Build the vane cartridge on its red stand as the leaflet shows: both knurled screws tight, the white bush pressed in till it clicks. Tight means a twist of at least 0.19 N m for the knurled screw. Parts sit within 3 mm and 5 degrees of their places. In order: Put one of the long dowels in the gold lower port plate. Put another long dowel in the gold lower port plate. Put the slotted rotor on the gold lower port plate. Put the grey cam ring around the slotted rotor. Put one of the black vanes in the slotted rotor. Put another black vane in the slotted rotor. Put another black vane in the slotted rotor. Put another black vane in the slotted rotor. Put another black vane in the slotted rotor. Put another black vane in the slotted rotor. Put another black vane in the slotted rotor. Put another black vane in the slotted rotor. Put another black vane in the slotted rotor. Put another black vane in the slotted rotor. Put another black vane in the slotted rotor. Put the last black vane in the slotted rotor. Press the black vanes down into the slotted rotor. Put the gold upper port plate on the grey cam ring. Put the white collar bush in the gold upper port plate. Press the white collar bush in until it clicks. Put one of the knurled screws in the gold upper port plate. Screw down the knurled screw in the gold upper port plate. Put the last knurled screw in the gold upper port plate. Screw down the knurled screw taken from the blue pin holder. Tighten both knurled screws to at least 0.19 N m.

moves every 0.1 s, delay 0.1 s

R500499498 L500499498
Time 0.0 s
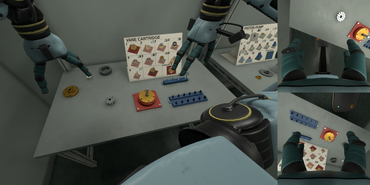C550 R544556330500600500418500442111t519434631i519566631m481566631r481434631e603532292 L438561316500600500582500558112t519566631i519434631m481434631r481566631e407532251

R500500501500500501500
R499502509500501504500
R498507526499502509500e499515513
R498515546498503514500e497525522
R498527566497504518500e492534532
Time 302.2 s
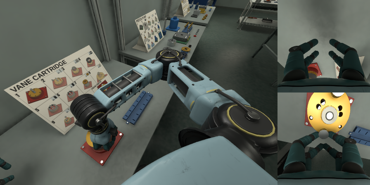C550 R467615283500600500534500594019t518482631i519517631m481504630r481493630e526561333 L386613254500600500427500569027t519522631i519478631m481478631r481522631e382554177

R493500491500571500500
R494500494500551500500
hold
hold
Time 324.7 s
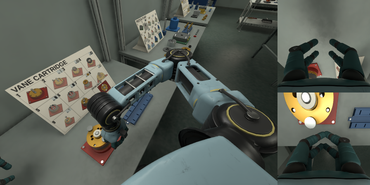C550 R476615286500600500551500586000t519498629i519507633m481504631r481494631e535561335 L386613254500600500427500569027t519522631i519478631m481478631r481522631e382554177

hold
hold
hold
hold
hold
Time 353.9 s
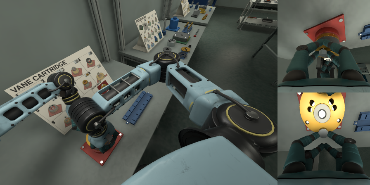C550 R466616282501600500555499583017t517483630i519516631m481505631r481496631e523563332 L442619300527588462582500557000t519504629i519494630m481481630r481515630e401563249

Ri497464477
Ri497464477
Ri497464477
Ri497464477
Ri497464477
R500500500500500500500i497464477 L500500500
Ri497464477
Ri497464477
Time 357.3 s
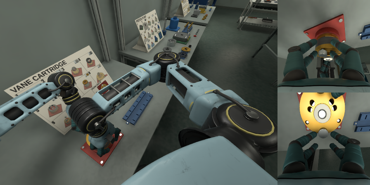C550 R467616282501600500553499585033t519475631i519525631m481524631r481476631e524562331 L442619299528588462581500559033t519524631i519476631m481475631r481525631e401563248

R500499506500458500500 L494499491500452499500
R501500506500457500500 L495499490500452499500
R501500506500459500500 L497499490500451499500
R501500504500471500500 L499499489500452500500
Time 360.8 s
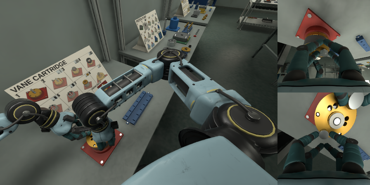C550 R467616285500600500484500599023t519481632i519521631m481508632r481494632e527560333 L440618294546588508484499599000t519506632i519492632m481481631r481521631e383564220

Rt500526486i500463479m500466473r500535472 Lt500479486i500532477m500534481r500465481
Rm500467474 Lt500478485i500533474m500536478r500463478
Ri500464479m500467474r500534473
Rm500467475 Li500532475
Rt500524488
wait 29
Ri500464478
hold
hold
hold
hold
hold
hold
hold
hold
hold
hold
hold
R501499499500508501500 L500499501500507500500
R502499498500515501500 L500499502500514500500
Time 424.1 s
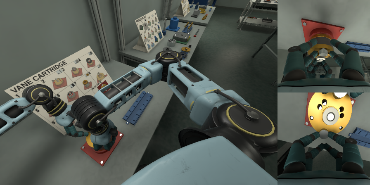C550 R467616283500600500521500598017t518484630i519517630m481506630r481496631e526562332 L440619297544589486532499595032t519524631i519476631m481475631r481524631e388565231

Ri497464477 L501500493500470499500
Ri497464477 L501500496500485499500
Ri497464477
Ri497464477
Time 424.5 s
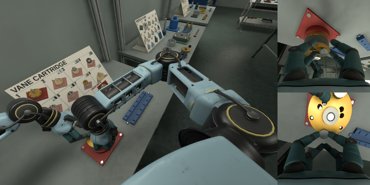C550 R467616284500600500521500598017t518484630i519517630m481506630r481496631e526562332 L440619295546588508484499599032t519524631i519476631m481475631r481524631e383565221

Ri497464477 L500499499
Ri497464477
Ri497464477
Ri497464477
Ri497464477
Ri497464477
Ri497464477
Ri497464477 Lt500498500i500503500m500502500r500497500
Ri497464477 L501500499500500501500t500495500i500505500m500505500r500495500
Ri497464477 Li500505500r500495500
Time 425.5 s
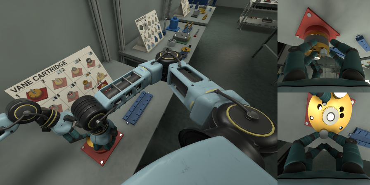C550 R467616283500600500521500598017t518484630i519517630m481506630r481496631e525562332 L440618295547588508484500599031t519523631i519477631m481476631r481523631e383565220

Ri497464477 Lt500495500i500505500m500505500r500495500
Ri497464477 Lt500495500i500505500m500505500r500495500
Ri497464477 Lt500495500i500505500m500505500r500495500
Ri497464477 Lt500495500i500505500m500501500r500500499
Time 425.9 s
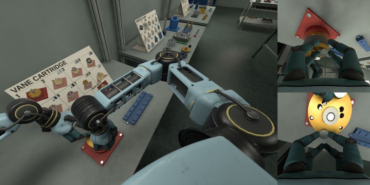C550 R467616283500600500521500598017t518484630i519517630m481506630r481496631e525562332 L440619295546588508484500599020t519518631i519482631m481480631r481519631e383565220

Ri497464477 Lt500495500i500505500m500500499
Ri497464477 Lt500495500i500505500m500500499r500500499
Ri497464477 Lt500495500i500505500
Ri497464477 Lt500495500i500505500r500501500
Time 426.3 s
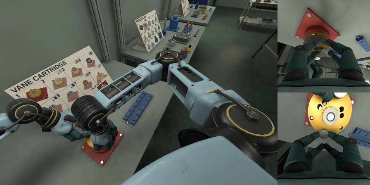C550 R467616283500600500521500598017t518484630i519517630m481506630r481496631e525562332 L440619295546588508484500599007t519511631i519488631m481480631r481519631e383565220

Ri497464477 Lt500495500i500505500r500501500
Ri497464477 Lt500495500i500505500m500500501
Ri497464477 Lt500497498i500505497m500506498r500494498
Ri497464477 Lt500488494i500519490m500520493r500479493
Ri497464477 Lt500480487i500531479m500533483r500467483
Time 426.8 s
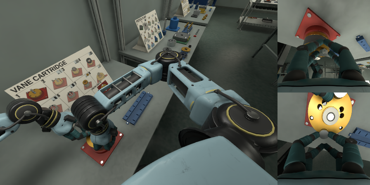C550 R467616284500600500521500598017t518484630i519517630m481506630r481496631e525562332 L440619295546588508484500599000t519506631i519493632m481481631r481520631e383565221

Ri497464477 Lt500476485i500535474m500538478r500462478
Ri497464477
Ri497464477
Ri497464477 Lr500464478
Ri497464477
Ri497464477
Ri497464477
Ri497464477
Ri497464477 L500499500500505500500
Ri497464477 L500499501500512500500
Ri497464477 L500499503500518500500
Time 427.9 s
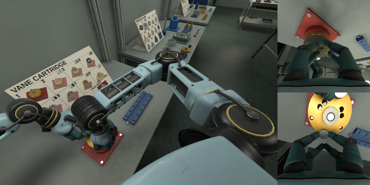C550 R467616283500600500521500598017t518484630i519517630m481506630r481496631e525562332 L440619295546588507485500599000t519504630i519495630m481483631r481517630e383565221

Ri497464477 L500499503500521500500
Ri497464477 L501499503500521500500
Ri497464477 L501499503500521500500
Ri497464477 L501499502500516500500
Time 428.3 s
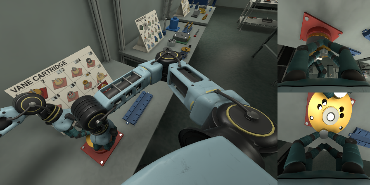C550 R467616283500600500521500598017t518484630i519517630m481506630r481496631e525562332 L440619296547588497507500600000t519504630i519495630m481483631r481517630e385565226

Ri497464477 L501499501500510500500
Ri497464477
Ri497464477
Ri497464477
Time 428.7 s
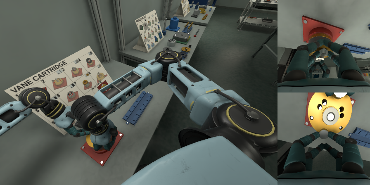C550 R467616283500600500521500598017t518484630i519517630m481506630r481496631e525562332 L440619296546588490521500598000t519504630i519495630m481483631r481517630e387566230

Ri497464477
Ri497464477 L500499500501502500500
Ri497464477 L501499501500508500500
Ri497464477 L501499502500515500500
Ri497464477 L502499503500519500500
Ri497464477 L502499503500521500500m500537477
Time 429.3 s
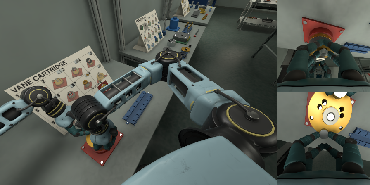C550 R467616284500600500521500598017t518484630i519517630m481506630r481496631e525562332 L440619297545588486529500596000t519504630i519495630m481483631r481517630e389566232

Ri497464477 L502499503500522500500
Ri497464477 L502499503500520500500
Ri497464477 L502499502501513500500
Ri497464477
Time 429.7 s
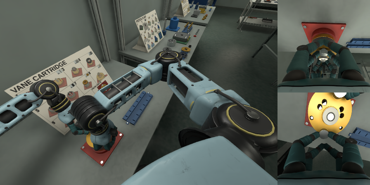C550 R467616283500600500521500598017t518484630i519517630m481506630r481496631e525562332 L440619297541588477549500587000t519504630i519495630m481483631r481516630e393565239

Ri497464477
Ri497464477
Ri497464477
Ri497464477 L500499500500500500500
Ri497464477 L501499500500505500500
Ri497464477 L502499501500512500500
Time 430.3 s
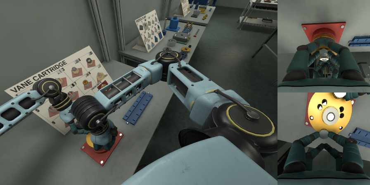C550 R467616283500600500521500598017t518484630i519517630m481506630r481496631e525562332 L441619298539588474556500583000t519504630i519495630m481483631r481516630e394565240

Ri497464477 L503499502500518500500
Ri497464477 L503499503500521500500
Ri497464477 L504499503500521500500
Ri497464477 L504499503500521500500
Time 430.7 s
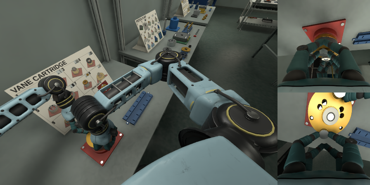C550 R467616283500600500521500598017t518484630i519517630m481506630r481496631e525562332 L441619298534588468569500572000t519504630i519495630m481483631r481516630e397565244

Ri497464477 L503499502500516500500
Ri497464477
Ri497464477
Ri497464477
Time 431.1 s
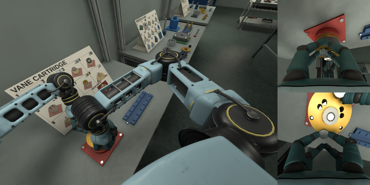C550 R467616283500600500521500598017t518484630i519517630m481506630r481496631e525562332 L442619299527588461582500557000t519504630i519495630m481483631r481516630e401564248

Ri497464477
Ri496464477
Ri496464477 L501499500500502500500
Ri496464477 L502499501500507500500
Ri496464477 L503499501500513500500
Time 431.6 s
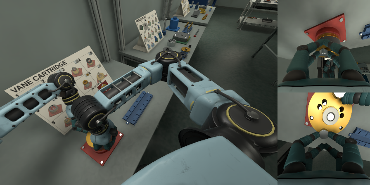C550 R467616284500600500521500598017t518484630i519517630m481506630r481496631e525562332 L442619299526588461583500555000t519504630i519495630m481483631r481516630e401564249

Ri496464477 L504499502501517500500
Ri496464477 L504499502501518500500
Ri496464477 L504499501500518500500
Ri496464477 L504499501500516500500
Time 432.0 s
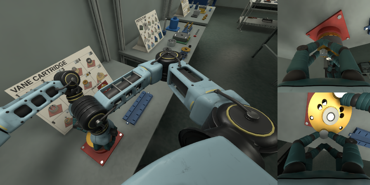C550 R467616284500600500521500598017t518484630i519517630m481506630r481496631e525562332 L443619300518588457592500538000t519504630i519495630m481483631r481516630e405563252

Ri496464477 L503499501500511500500
Ri496464477
Ri496464477
Ri496464477
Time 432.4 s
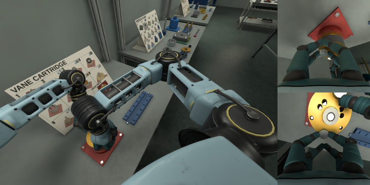C550 R467616284500600500521500598017t518484630i519517630m481506630r481496631e525562332 L443619300513588455596500527000t519504630i519495630m481483631r481516630e408563254

Ri496464477
Ri496464477 L500500499500500500500
Ri496464477
Ri496464477
Ri496464477
Ri496464477
Ri496464477
Ri496464477
Ri496464477
Ri496464477
Ri496464477 Lt500480487i500532476m500535479r500466480
Ri496464477 Lt500492494i500517488m500523489r500478489
Ri496464477 Lt500511500i500494499m500503498r500497499
Ri496464477 Lt500520502i500481501m500493500r500508501
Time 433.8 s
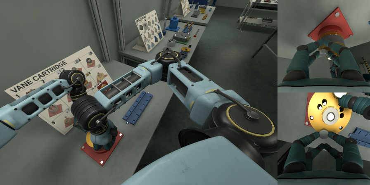C550 R467616283500600500521500598017t518484630i519517630m481506630r481496631e525562332 L443619300513588455596500527000t519505629i519495630m481483631r481517630e407563254

Ri496464477 Lt500518502m500492500r500508501
Ri496464477 Lm500492501r500508501
Ri496464478 Lm500496500r500504500
Ri496464478 Lm500499500r500501500
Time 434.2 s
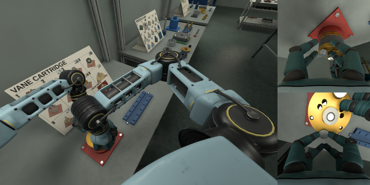C550 R467616283500600500521500598017t518484630i519517630m481506630r481496631e525562332 L443619300513588455596500527030t519524631i519478631m481475631r481524631e408563254

Ri496464477 Lm500501500
Ri496464477
Ri496464477
Ri496464478
Ri496464478
Ri496464477
Ri496464477
Ri496464477
Ri496464478
Ri496464478
Ri496464477
Ri496464477
Ri496464477 L500499498500499500500
Ri496464478 L498499498500487500500e492493495
Ri496464478 L496499497500471500500
Ri496464478 L493499496500457500500
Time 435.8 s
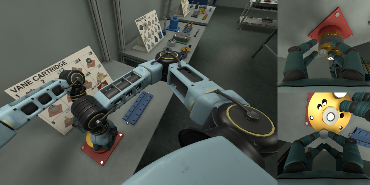C550 R467616283500600500521500598017t518484630i519517630m481506630r481496631e525562332 L443619299514588455596500530033t519525631i519476631m481475631r481525631e407562253

Ri496464478 L492499494500451500500
Ri496464478 L492499492500450500500
Ri496464477 L493499491500450500500
Ri496464477 L495499490500450500500
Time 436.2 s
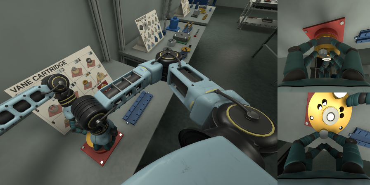C550 R467616283500600500521500598017t518484630i519517630m481506630r481496631e525562332 L441619299532589466573500568033t519525631i519476631m481475631r481525631e397562244

Ri496464477 L497499490500450499500
Ri496464478 L498499489500450499500
Ri496464478 L499499489500451499500
Ri496464477 L500499491500463499500
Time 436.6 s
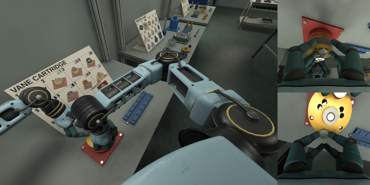C550 R467616283500600500521500598017t518484630i519517630m481506630r481496631e526562332 L440619296545589490523500597033t519525631i519476631m481475631r481525631e386563229

Ri496464477
Ri496464477
Ri496464477
Ri496464477
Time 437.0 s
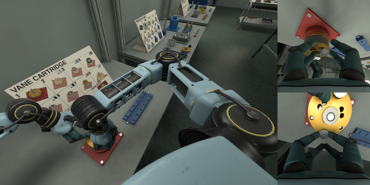C550 R467616284500600500521500598017t518484630i519517630m481506630r481496631e525562332 L440618295546588508484499599033t519525631i519476631m481475631r481525631e383562221

Ri496464478
Ri496464477
Ri496464477
Ri496464477
Ri496464477
Ri496464477
Ri496464477
Ri496464477 Lt500495500i500505500m500505500r500495500
Ri496464477
Ri496464477 Lt500495500i500505500m500505500r500495500
Ri496464477 Lt500495500i500505500m500505500r500495500
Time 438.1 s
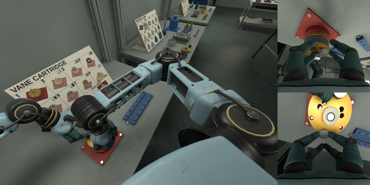C550 R467616283500600500521500598017t518484630i519517630m481506630r481496631e525562332 L440618294546588508484500599027t519521631i519479631m481478631r481522631e383562221

Ri496464477 Lt500495500i500505500m500505500r500495500
Ri496464477 Lt500495500i500505500m500502500r500499500
Ri496464477 Lt500495500i500505500m500500499
Ri496464477 Lt500495500i500505500m500500499
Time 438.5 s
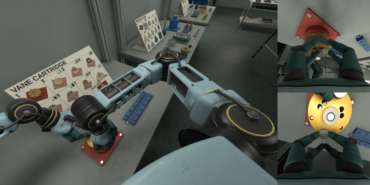C550 R467616284500600500521500598017t518484630i519517630m481506630r481496631e525562332 L440618294546588508484500599015t519515631i519484631m481481632r481519632e383562221

Ri496464477 Lt500495500i500505500
Ri496464478 Lt500495500i500505500
Ri496464478 Lt500495500i500505500m500500501
Ri496464477 Lt500495500i500505500m500500501
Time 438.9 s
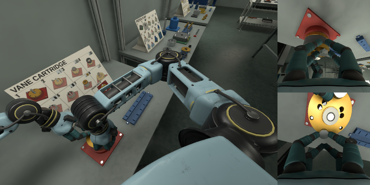C550 R467616283500600500521500598017t518484630i519517630m481506630r481496631e525562332 L440618294546588508484500599005t519510631i519489631m481480631r481520631e383562221

Ri496464477 Lt500496500i500505500m500500501
Ri496464477 Lt500496498i500507497m500508497r500491497
Ri496464478 Lt500488493i500519489m500521491r500478491
Ri496464478 Lt500480486i500530478m500533481r500466481
Ri496464478 Lt500478485i500533474m500537478r500463477
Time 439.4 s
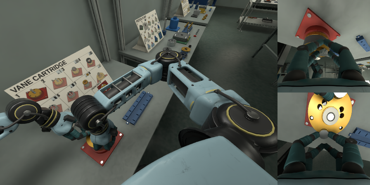C550 R467616283500600500521500598017t518484630i519517630m481506630r481496631e525562332 L440618294546588508484500599000t519505631i519494631m481482631r481518631e383562221

Ri496464477
Ri496464477 Lr500464478
Ri496464477 Lm500535479
Ri496464478
Ri496464478
Ri496464478
Ri496464477
Ri496464477
Ri496464478
Ri496464478
Ri496464478 L500499500500506500500
Ri496464477 L500499502500513500500
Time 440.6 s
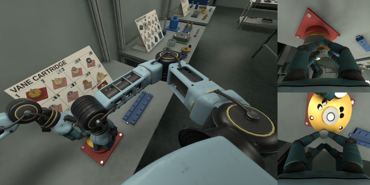C550 R467616283500600500521500598017t518484630i519517630m481506630r481496631e525562332 L440619294546588508484500599000t519504629i519495630m481483630r481517630e383562221

Ri496464477 L500499503500519500500
Ri495464478 L501499503500521500500
Ri495464478 L501499503500521500500
Ri495464477 L501499503500521500500
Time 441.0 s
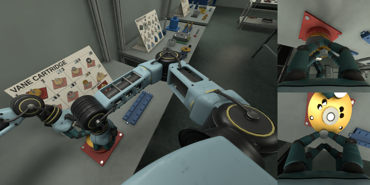C550 R467616283500600500521500598017t518484630i519517630m481506630r481496631e525562332 L440619295547588499502500600000t519504629i519495630m481483630r481517630e384563225

Ri495464477 L501499502500515500500
Ri495464478
Ri495464478 L501498500500503500500
Ri495464478
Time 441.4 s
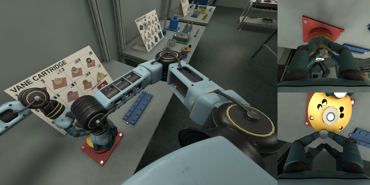C550 R467616283500600500521500598017t518484630i519517630m481506630r481496631e525562332 L440619296546588490521500598000t519504629i519495630m481483630r481517630e387563230

Ri495464477
Ri495464477
Ri495464477
Ri495464478 Li500532475
Ri495464478
Ri495464477 L500499499500501500500
Ri495464477 L501499501500507500500
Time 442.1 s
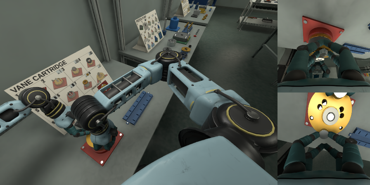C550 R467616283500600500521500598017t518484630i519517630m481506630r481496631e526562332 L440619296546588490521500598000t519504629i519495630m481483630r481517630e387563231

Ri495464477 L501499502500514500500
Ri495464477 L502499503500519500500
Ri495464477 L502499503500521500500
Ri495464478 L503499503500521500500
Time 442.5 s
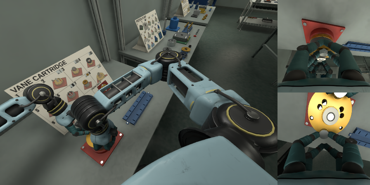C550 R467616283500600500521500598017t518484630i519517630m481506630r481496631e525562332 L440619297543588483537500593000t519504629i519495630m481483630r481517630e389563234

Ri495464478 L503499503500520500500
Ri495464478 L502499502500514500500
Ri495464477
Ri495464477
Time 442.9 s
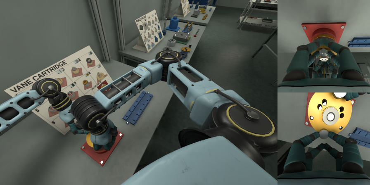C550 R467616283500600500521500598017t518484630i519517630m481506630r481496631e525562332 L441619298539588474554500584000t519504629i519495630m481483630r481516630e393563240

Ri495464477
Ri495464478
Ri495464478
Ri495464477
Ri495464477
Ri495464477
Ri495464478 L501499500500502500500
Ri495464478 L502499501500508500500
Ri495464477 L502499502500515500500
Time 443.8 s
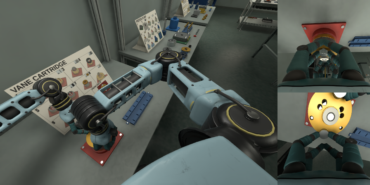C550 R467616283500600500521500598017t518484630i519517630m481506630r481496631e525562332 L441619298538588473557500582000t519504629i519495630m481483630r481517630e394563240

Ri495464477 L503499503500519500500
Ri495464477 L504499503500521500500
Ri495464477 L504499503500522500500m500536478
Ri495464477 L504498502500520500500
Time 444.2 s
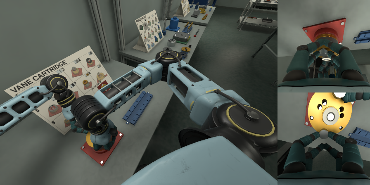C550 R467616284500600500521500598017t518484630i519517630m481506630r481496631e525562332 L441619299532588466573500568000t519504629i519495630m481483631r481516630e397563245

Ri495464477 L503498501500514500500
Ri495464477
Ri495464478
Ri495464478
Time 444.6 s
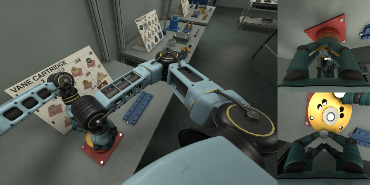C550 R467616283500600500521500598017t518484630i519517630m481506630r481496631e525562332 L442619299526588461583500556000t519504629i519495630m481483631r481516630e401562249

Ri495464477
Ri495464477
Ri495464477
Ri495464477
Ri495464477
Ri495464478 L501499500500502500500
Ri495464478 L502499501500507500500
Ri495464477 L503499501500513500500
Ri495464477 L504499501501517500500
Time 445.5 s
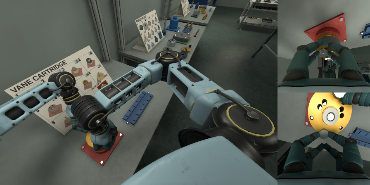C550 R467616283500600500521500598017t518484630i519517630m481506630r481496631e525562332 L442619299525588460585500553000t519504629i519495630m481483631r481516630e402562249

Ri495464477 L504499501500518500500
Ri495464477 L504499501500518500500
Ri495464477 L504499501500517500500
Ri495464477
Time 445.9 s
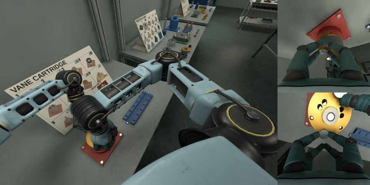C550 R467616283500600500521500598017t518484630i519517630m481506630r481496631e525562332 L443619300516588456594500534000t519504629i519495630m481483631r481516630e406562252

Ri495464477 L502498500500506500500
Ri495464477
Ri495464477
Ri495464477
